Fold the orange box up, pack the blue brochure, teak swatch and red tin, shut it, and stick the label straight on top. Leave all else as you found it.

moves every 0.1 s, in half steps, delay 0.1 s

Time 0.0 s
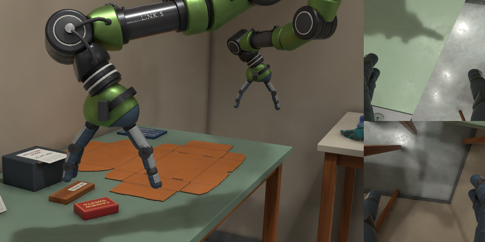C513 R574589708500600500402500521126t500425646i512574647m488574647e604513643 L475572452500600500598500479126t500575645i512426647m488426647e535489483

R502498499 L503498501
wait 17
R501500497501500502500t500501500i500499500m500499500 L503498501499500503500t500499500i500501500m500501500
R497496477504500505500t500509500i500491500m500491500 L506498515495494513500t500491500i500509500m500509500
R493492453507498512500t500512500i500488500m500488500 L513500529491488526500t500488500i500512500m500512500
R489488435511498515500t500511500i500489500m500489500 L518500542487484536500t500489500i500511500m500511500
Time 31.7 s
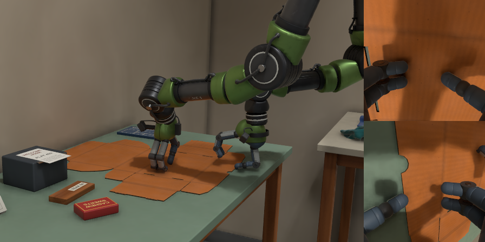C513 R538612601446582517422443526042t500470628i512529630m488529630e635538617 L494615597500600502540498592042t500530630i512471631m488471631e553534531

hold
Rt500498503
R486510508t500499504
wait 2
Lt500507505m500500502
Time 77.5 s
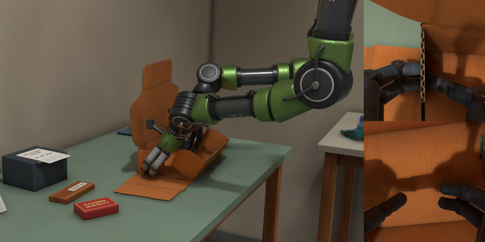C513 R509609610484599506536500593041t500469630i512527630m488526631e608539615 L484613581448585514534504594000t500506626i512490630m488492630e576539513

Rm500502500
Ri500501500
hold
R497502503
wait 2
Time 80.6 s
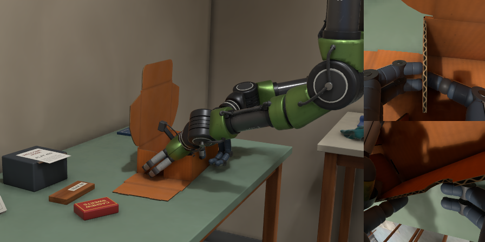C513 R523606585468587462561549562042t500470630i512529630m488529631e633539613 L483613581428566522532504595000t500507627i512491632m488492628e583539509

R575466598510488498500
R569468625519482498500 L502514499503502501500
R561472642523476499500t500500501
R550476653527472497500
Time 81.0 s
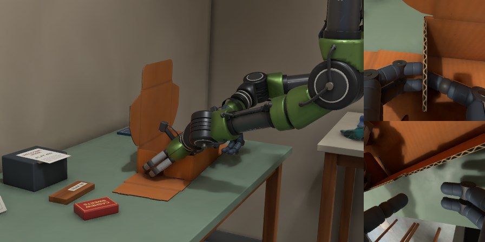C513 R534601599470589465558546567042t500470629i512529630m488529631e641537609 L483613581427565522532504595000t500507627i512491632m488492628e583539509

R546478657529470496500
R544478659531470496500
R540480659531470496500
R525488659529472496500
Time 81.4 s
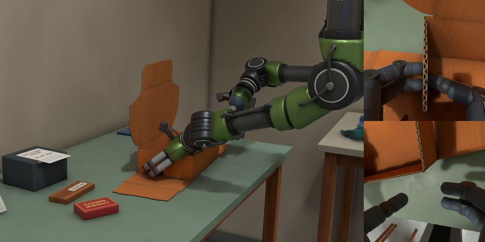C513 R542598623475593474546535582042t500470630i512529630m488529631e635538605 L483613581427565522532504595000t500507627i512491632m488492628e583539509

R501500659524476496500
R460518646518484497500
R425532630510490498500
R409540607
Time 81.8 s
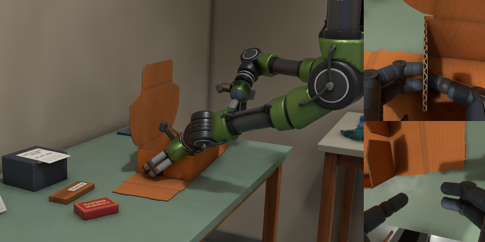C513 R544597648479596484535523591042t500470630i512529630m488529631e622539613 L483613581427565522532504595000t500507627i512491632m488492628e583539509

R410538589
R431528562
R454518539 L502514499
R476508519
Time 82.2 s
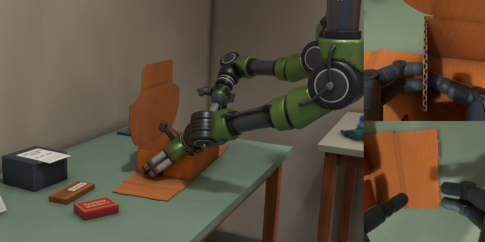C513 R530603664480597485533521592042t500470630i512529630m488529631e607537629 L483613581427565522532504595000t500507627i512491632m488492628e583539509

hold
hold
hold
hold
R499500498
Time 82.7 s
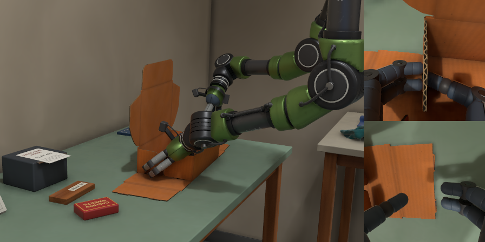C513 R527604667480597485533521592042t500470630i512529630m488529631e604536632 L483613582427565522532504595000t500507627i512491632m488492628e583539509

hold
R500500496
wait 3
R498518496
R498534494
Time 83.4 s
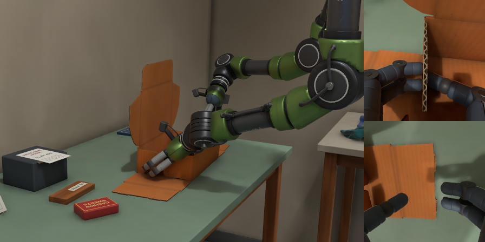C513 R527604666480597485533521592042t500470630i512529630m488529631e604536632 L483613582427565522532504595000t500507627i512491632m488492628e583539509

R499544492
R499542492
R499538492
R497532493
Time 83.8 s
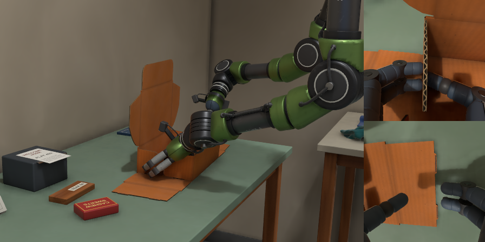C513 R527610665480597485533521592042t500470630i512529630m488529631e603536632 L483613582427565522532504595000t500507627i512491632m488492628e583539509

R496522491
R494512487
R495504483
R494504481
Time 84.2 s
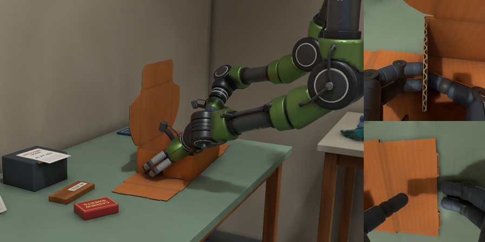C513 R526614664480597485533521592042t500470630i512529630m488529630e602535633 L483613582427565522532504595000t500507627i512491632m488492628e583539509

hold
R498500490
R499490492
R498476490m500499501
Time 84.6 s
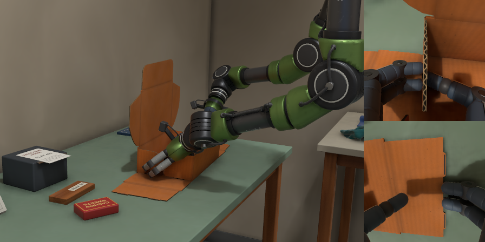C513 R526614663480597486533520592043t500470630i512530630m488530630e602536632 L483613582427565522532504595000t500507627i512491632m488492628e583539509

R494458487501500502500
R492444482m500496500
R488436468502500504500
R482432453m500492498
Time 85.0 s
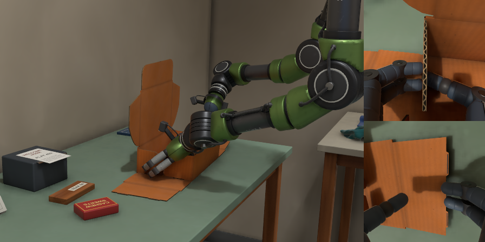C513 R525609661479597486533520592045t500470630i512529630m488534632e604537629 L483613582427565522532504595000t500507627i512491632m488492628e583539509

R474436435500498504500m500490497
R473448431m500487496
R489474470m500485496
R509502520497500499500m500486498
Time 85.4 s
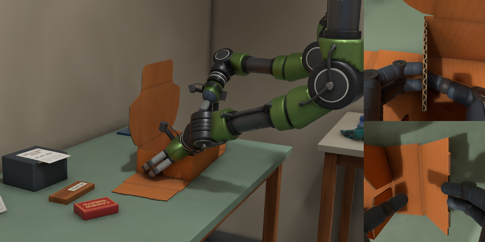C513 R522598654478597487532520593046t500470630i512529630m488536631e608538625 L483613582427565522532504595000t500507627i512491632m488492628e583539509

R523530558m500490499
R526548571m500501501
R523562560m500505502
R516566543m500507502
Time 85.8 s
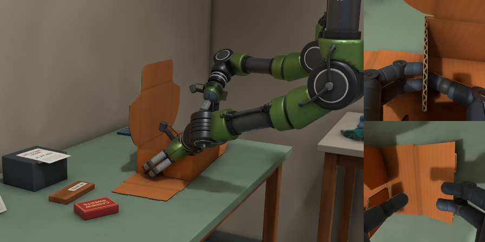C513 R524601659478597486532521592039t500470630i512529630m488522629e606537627 L483613582427565522532504595000t500507627i512492632m488492628e583539509

R510562524
R503554507
R499538492
R491520480
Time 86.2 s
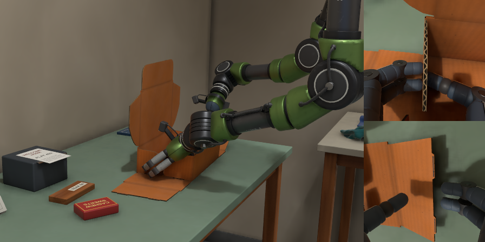C513 R527611665478597486532521592042t500470630i512529630m488529631e604536631 L483613582427565522532504595000t500507627i512492632m488492628e583539509

R487506471
R487498464
R487484464501500502500
R488466466502500504500
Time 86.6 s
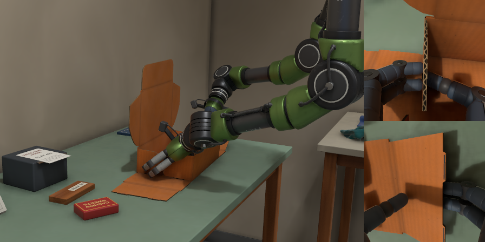C513 R525614661478597486532520592042t500470630i512529630m488529631e604536630 L483613582427565522532504595000t500507627i512492632m488492628e583539509

R488446466501500506500 L502512499503500501500
R487430464499500507500 L502510499503500503500
R483422455497500508500 L504506498
R480418448497498508500 L504502498502502506500
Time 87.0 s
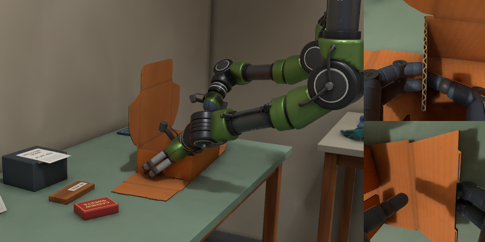C513 R523606656476596487532521592042t500470630i512530631m488529631e607537626 L483613582427565522532504595000t500507627i512491632m488492628e583539509

R477422436497498508500 L504500498
R474426429498498510500i500498500
R472438420497498512500 L504500500502500504500
R470448415495498513500
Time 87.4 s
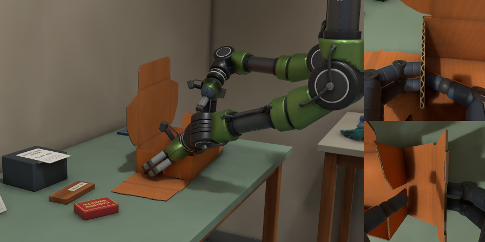C513 R519594647472595485530524592043t500470630i512531631m488530631e611539621 L483613581426563523532504595000t500507627i512491632m488493629e583539509

R469462409493498514500i500498500m500499500
R467474408493496514500i500498500
R468490405490496513500i500499500m500498500
R467508408490496513500i500501500 Lm500509495
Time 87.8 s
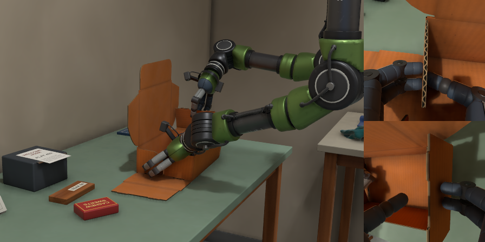C513 R514586633465592482527528592043t500470630i512529631m488530631e614539618 L483612581426563523532504595000t500507628i512492632m488492630e584539509

R472528419488496512500i500501500m500498500
R478546433487496510500
R487554455486496508500
R493554475489496505500
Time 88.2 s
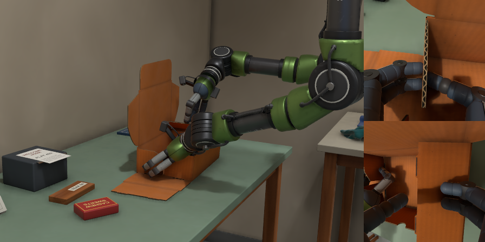C513 R509589619460589476523535591042t500470630i512529631m488529630e615539616 L483612581426563523532504595000t500507628i512492632m488492629e584539509

R497540488m500500501
R500526496494498502500
R502512499496500502500m500502502
Rm500504502
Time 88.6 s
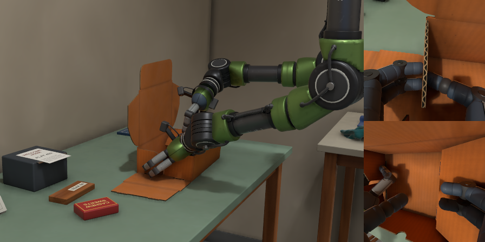C513 R508596615459587472521539590040t500470630i512529631m488526630e614539617 L483612581426563523532504595000t500507628i512492632m488492629e584539509

Rm500505502
hold
Rm500506502 Lm500510495
hold
